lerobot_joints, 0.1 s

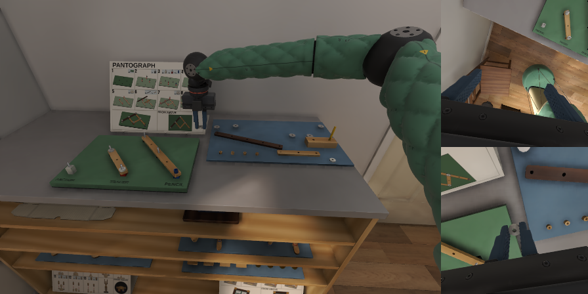R joints 107 24 -107 89 -74 81 73, 835 -11 95, 0 -1 -100, -20 -98 1, 18. L joints 169 67 -134 101 121 -116 30, 548 543 485, 0 0 -100, 0 -100 0, 110. Torso joints 538. Base. Head -6 34. Camera 149 -6 466, 82 -9 -57, -11 -99 0
{"right_j1.pos": 107.1, "right_j2.pos": 24.1, "right_j3.pos": -106.6, "right_j4.pos": 89.2, "right_j5.pos": -74.4, "right_j6.pos": 81.2, "right_j7.pos": 73.2, "right_grip.pos": 16, "left_j1.pos": 169.0, "left_j2.pos": 67.4, "left_j3.pos": -133.7, "left_j4.pos": 101.1, "left_j5.pos": 121.3, "left_j6.pos": -115.9, "left_j7.pos": 30.0, "left_grip.pos": 100, "t1.pos": 538.4, "forward.pos": 0.0, "left.pos": 0.0, "turn_left.pos": 0.0, "pan.pos": -6.4, "tilt.pos": 34.1}

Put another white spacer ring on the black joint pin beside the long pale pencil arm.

{"right_j1.pos": 106.5, "right_j2.pos": 18.4, "right_j3.pos": -106.0, "right_j4.pos": 84.9, "right_j5.pos": -73.7, "right_j6.pos": 81.0, "right_j7.pos": 74.7, "right_grip.pos": 0, "left_j1.pos": 169.0, "left_j2.pos": 67.3, "left_j3.pos": -133.7, "left_j4.pos": 101.1, "left_j5.pos": 121.4, "left_j6.pos": -115.9, "left_j7.pos": 30.0, "left_grip.pos": 100, "t1.pos": 538.3, "forward.pos": 0.0, "left.pos": 0.0, "turn_left.pos": 0.0, "pan.pos": -6.4, "tilt.pos": 34.1}
